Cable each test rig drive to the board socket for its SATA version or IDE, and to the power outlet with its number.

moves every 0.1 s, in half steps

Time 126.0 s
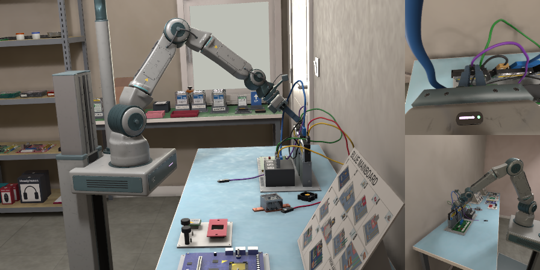C512 R588600740569572492492496400011e474510743

R500504500
R500498500
R500496500
hold
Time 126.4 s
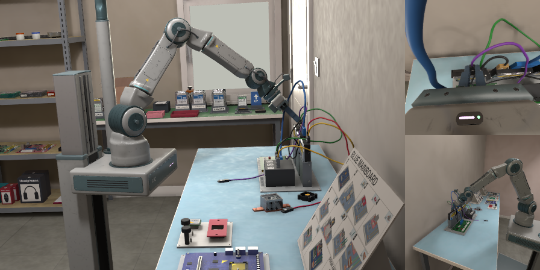C512 R588600740567573491492496400011e474509742

hold
R498496500500500500510
R498496500500500500505
hold
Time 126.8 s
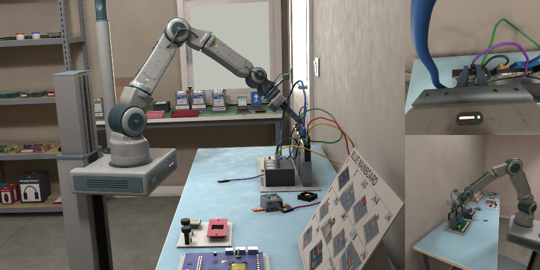C512 R587600740567573492492496400016e474509742

R500500498
R488498501
R466488503500498502500
R438486503501498508500
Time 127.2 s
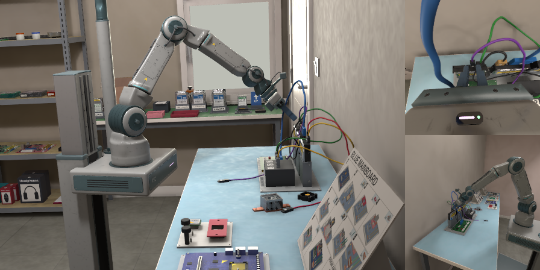C512 R583598740567574492493496400016e471507741

R412494499503496518500
R392510495502494530500
R377526486501492540500
R370540475500492548500
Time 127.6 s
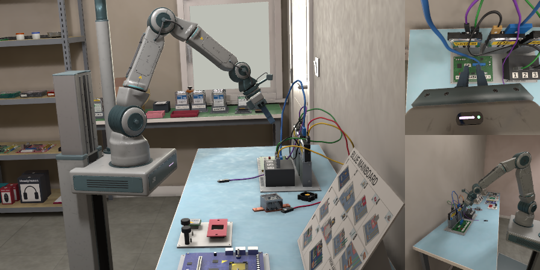C512 R558601738548588495499495400016e461499731

R373548461499490556500
R382554446499488560500e507496464
R395556433499490562500
R406558422499490562512
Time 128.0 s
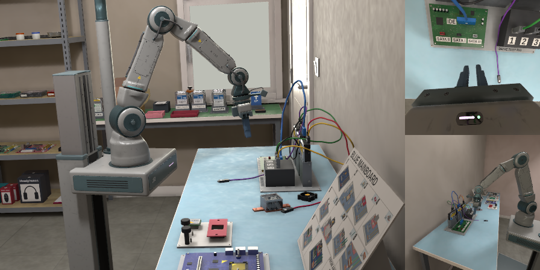C512 R534612726507600496509496400019e461497723

R415560411499490564500
R422558405497492564500
R428554404495492562500
R437550411495492558500
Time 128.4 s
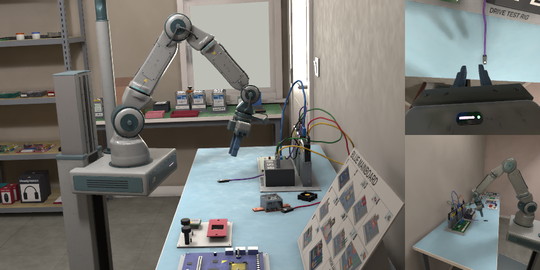C512 R520623708468594493516498401028e477505719

R446546421494494552500
R461546443495496540500
R477546468496496522500
R489536485497498510500
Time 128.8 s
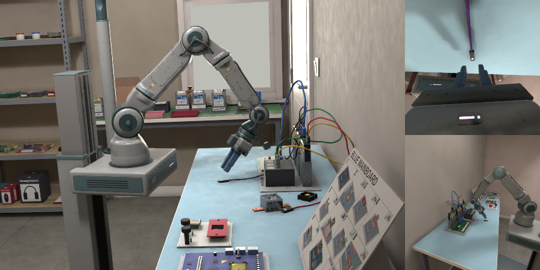C512 R511634695442580489520500402028e492517717

R496520496
hold
hold
R500500500
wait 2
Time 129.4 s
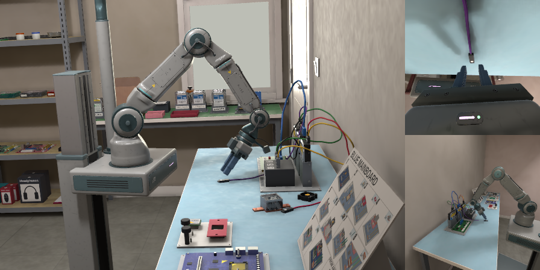C512 R511636695441580488520500402028e494519717

R500512500500500504500
R500524500501500506500
R502530500501500506500
R500526502
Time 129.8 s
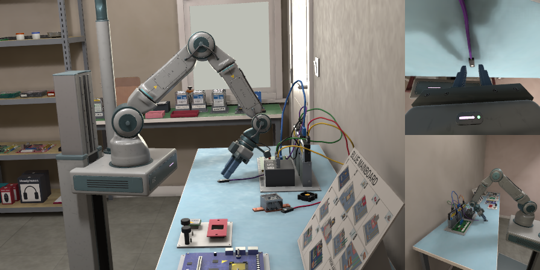C512 R511640695438578489520501402028e498523717

R498520502
R500514500
hold
hold
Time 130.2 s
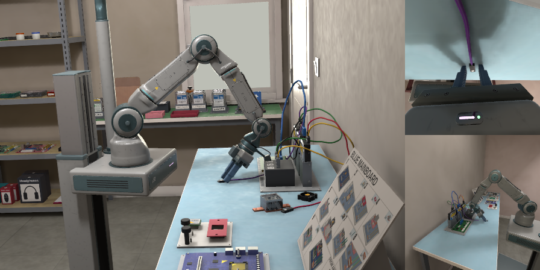C512 R511643695438578489519501402028e499525717

R500502500500500500472
hold
hold
hold
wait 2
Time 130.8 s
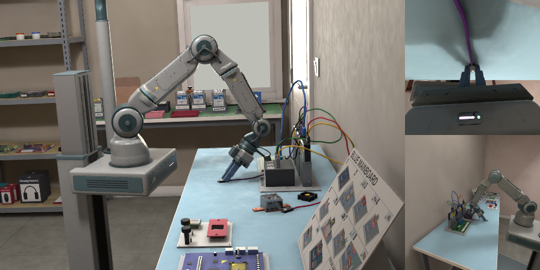C512 R511643695438577488519501402011e499525717

R502480504502500496500
R507458507503502490500
R519452514504504476500e450444502
R532462525507506460500e440438501
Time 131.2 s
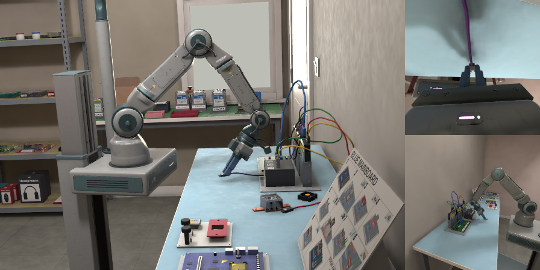C512 R513636697445583491518501402011e493518717

R545474534508510449500
R553484539507512442500
R557488541507510440500
R561488543505510440500
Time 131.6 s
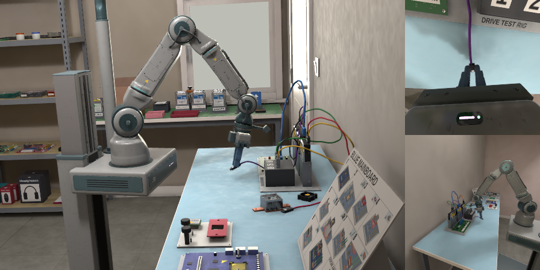C512 R524632705482598499511501401011e479506716

R563484543505512440500
R563482543503512440500
R563482541501512438500
R561480541501510438500
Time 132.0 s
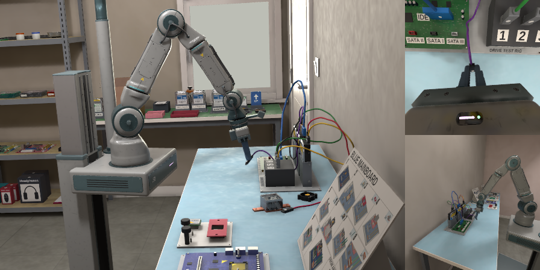C512 R535629713521598501503500400011e470500717

R559478539501510438500
R555478535499510440500
R550484530496510446500
R544492526498508452500
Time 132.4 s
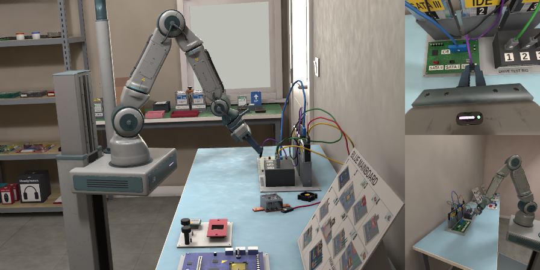C512 R547625721561579497495500400011e471501719

R541510515499504464500
R538524507500502476500
R526522502499502488500
R512512501
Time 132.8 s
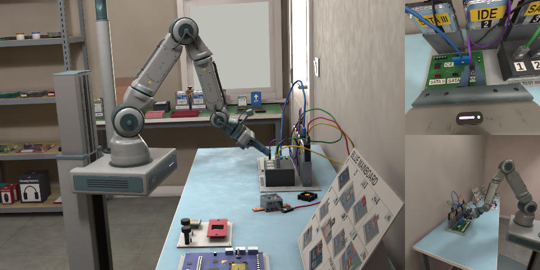C512 R556628724578562494492501400011e481508722

R502504498
hold
hold
hold
